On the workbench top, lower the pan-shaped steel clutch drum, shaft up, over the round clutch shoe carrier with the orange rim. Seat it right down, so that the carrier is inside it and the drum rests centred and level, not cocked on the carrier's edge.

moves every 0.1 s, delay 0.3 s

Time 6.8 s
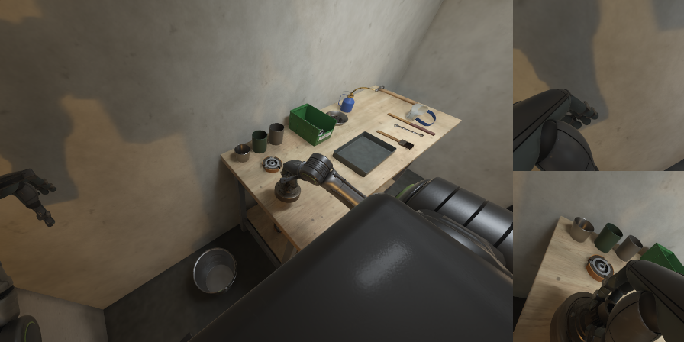C547 R533662381500600501477499597019t518539646i529575649m506576648r488550567l474550561e607636309 L348623330500600500558500419114t518513647i525376648m505376649r485375645l467377622e381624247

R485496562
R485496562
R485496560
R486496555502500501500
R488497546
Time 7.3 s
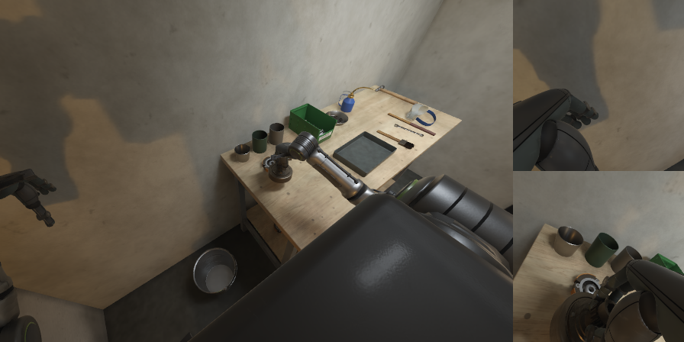C548 R527661406500600502477498597019t518539646i529575649m506576648r488550567l474550561e597633326 L348623330500600500558500419114t518513647i525376648m505376649r485375645l467377622e381624246

R491497535
R494497522502500500500
hold
R498496503
hold
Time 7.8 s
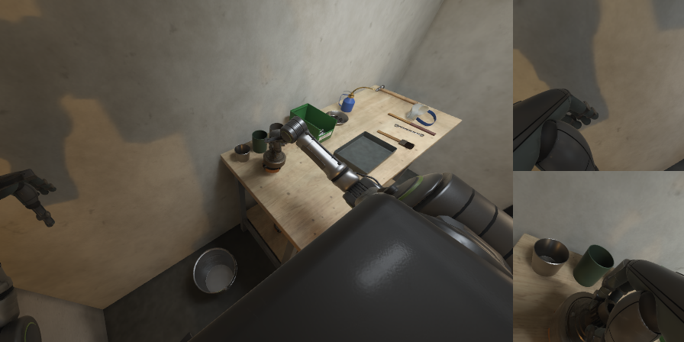C548 R522661427499600502477498597019t518539646i529575649m506576648r488550567l474550561e586629339 L348623329500600500558500419114t518513647i525376648m505376649r485375645l467377622e381624246

hold
R500497498501501500500
hold
hold
Rt502530488i496482493m500483492r500501500
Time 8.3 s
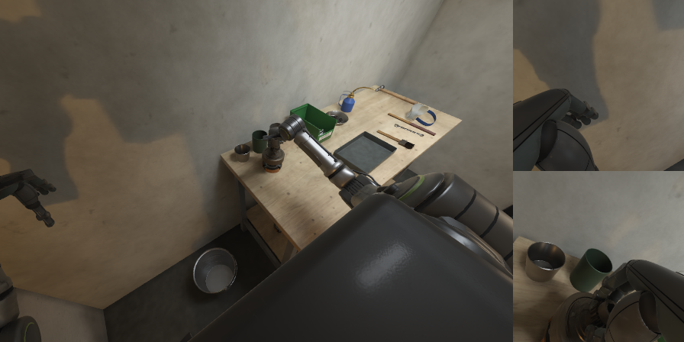C548 R521661431499600503477497597019t518539646i529575649m506576648r488550567l474550561e584628341 L348623329500600500558500419114t518513647i525376648m505376649r485375645l467377622e381624246

hold
hold
hold
R500495498
hold
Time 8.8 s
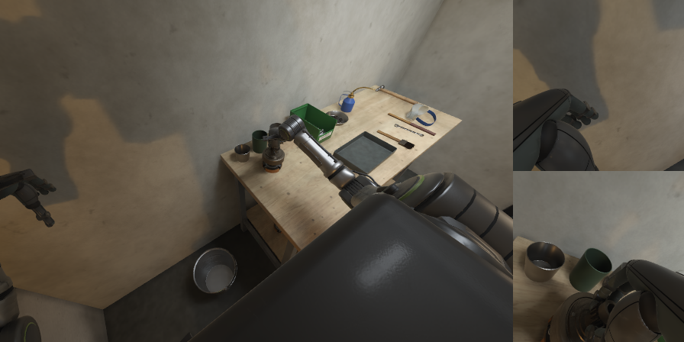C548 R521661431499600504478496597019t518539646i528575649m506576648r488551567l474550561e584628340 L348623329500600500558500419114t518513647i525376648m505376649r485375645l467377622e381624246

hold
R498502497501500499500
R497509497503500498500
R497515496503500497500
R497517496503500497500
R497516497
R499513498502500499500
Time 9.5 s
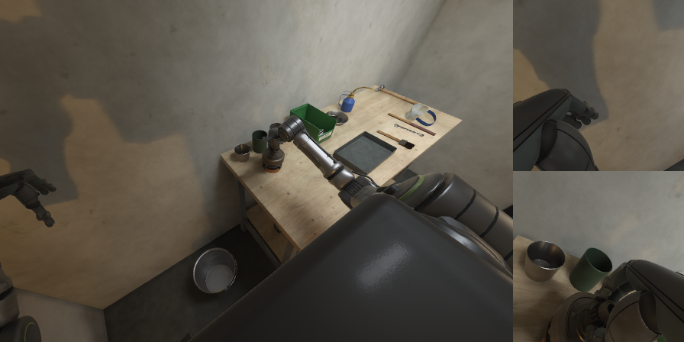C548 R521662431500600505478495597019t518539646i528575648m506576648r488551567l474550561e583629340 L348623329500600500558500419114t518513647i525376648m505376649r485375645l467377622e381624246

R500511498
R500509498
R500509498t501529488m501483492
R500509498
hold
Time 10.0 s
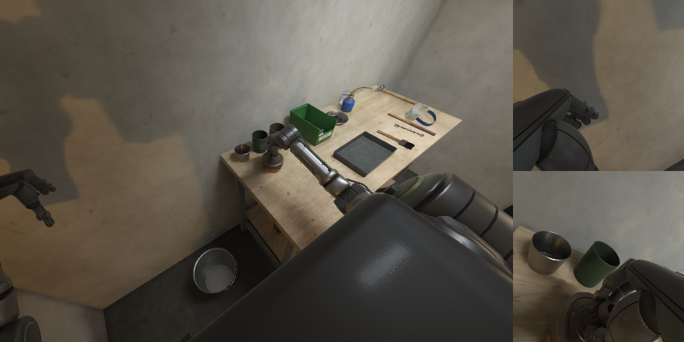C548 R520670430503600508478493597019t518539646i528575648m506576648r488551567l474550561e580634336 L348623329500600500558500419114t518513647i525376648m505376649r485375645l467377622e381624246

R499501498
hold
hold
R500498498t501523492i498486495m500487494
R500497498t500508498i499495499m500495499
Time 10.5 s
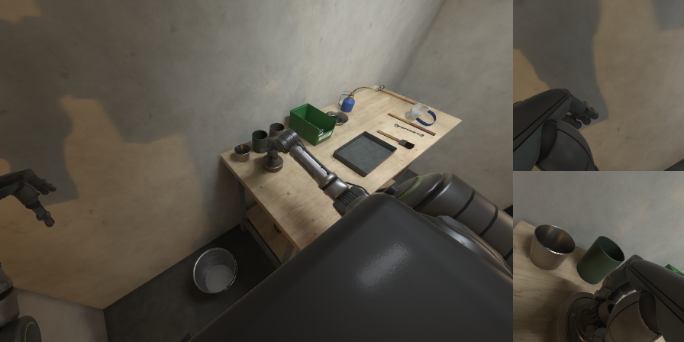C548 R520674430503600508478493597019t518539646i528575648m507576648r488551567l474550561e579635334 L348623329500600500558500419114t518513647i525376648m505376649r485375645l467377622e381624246

R500496498t500499500i500501500m500501500
hold
R500496498
R500494498t500500499i499500499m500500499
R500487498t500498500i499502500m500502500
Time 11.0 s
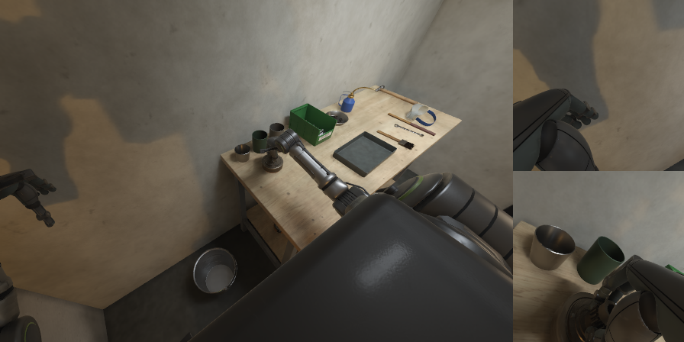C548 R520674430503600508478493597023t518537647i528577649m506578649r488551567l474550561e579635334 L348623329500600500558500419114t518513647i525376648m505376649r485375645l467377622e381624246

R500477498t500492500i500507500m500506499r500499502l501498502
R500461499t500488500i500512500m501510499r501496504l500499504
R500449498t500485501i500516500m501514499r500498507l501497504
R500440499t500487501m501512500r500499504l501499506
R500438499t500489501i500510501m500510501r500500503l500500504
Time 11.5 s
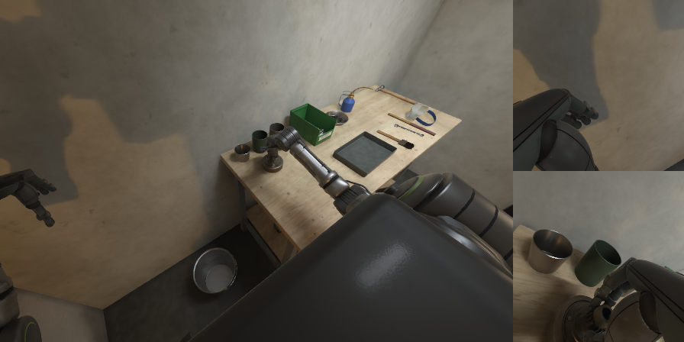C548 R520669430503600508478493597035t518530647i528583649m506583649r488550568l474549562e580634335 L348623329500600500558500419114t518513647i525376648m505376649r485375645l467377622e381624246

R500446499t500491500i500508500m500508500r500500502l500500504
R500458498t500490500i500509500m500509500r500500502
R500474498t500489500i500510500m500510500r500500502
R500486498t500489500i500511500m500511500r500500502l501500502
Rt500489500i500511500m500511500r500500503
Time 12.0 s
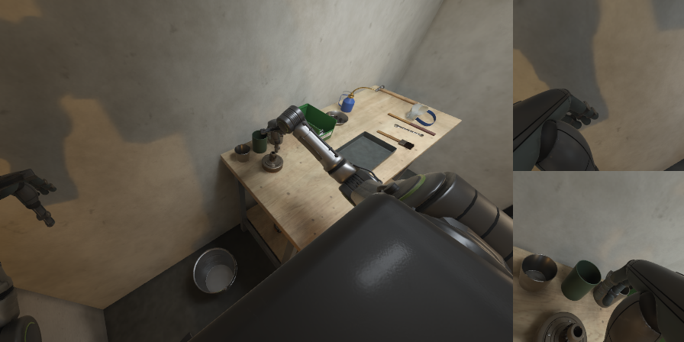C547 R520647431503600508478492597072t517511648i528602649m507601649r488548575l474547569e584625344 L348623330500600500558500419114t518513647i525376648m505376649r485375645l467377622e381624246

Rt500489500i500511500m500511500
Rt500489499i500507500m500511500
Rt501492499i500506499m500508500
hold
hold
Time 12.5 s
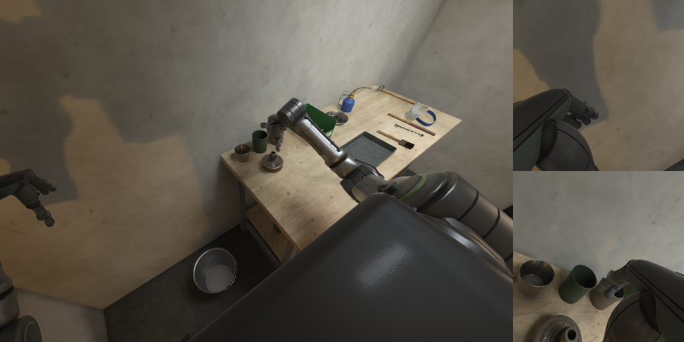C547 R520643431503600508478493597108t517493648i528621649m507619649r488548578l475547571e585622347 L348623330500600500558500419114t518513647i525376648m505376649r485375645l467377622e381624246

hold
hold
hold
hold
hold
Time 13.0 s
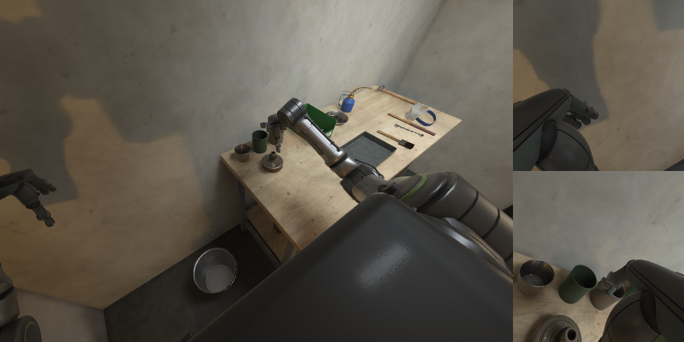C547 R520643431503600508478493597114t518487647i528625648m507625649r488548578l475547571e585622347 L348623330500600500558500419114t518513647i525376648m505376649r485375645l467377622e381624246

hold
hold
hold
hold
hold
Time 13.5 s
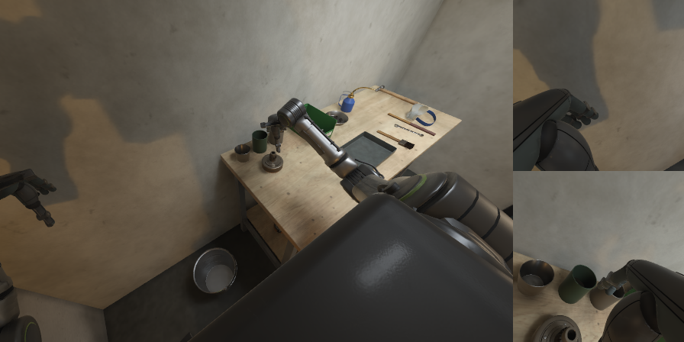C547 R520643431503600508478493597114t518487647i528625648m507625649r488548578l475547571e585622347 L348623330500600500558500419114t518513647i525376648m505376649r485375645l467377622e381624246

done
